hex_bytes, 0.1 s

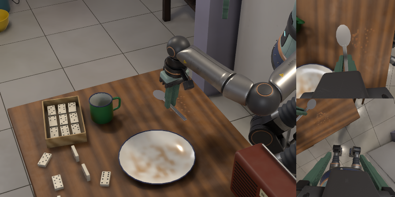R 244 719 1411, 0 100 0, 18 0 98, 80. L 58 939 1193, -8 99 13, 86 0 52, 10. Camera 1007, -1 61 79, 100 1 0

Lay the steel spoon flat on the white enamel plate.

8007FF8008008008000007387477C57FB7E8803FF6
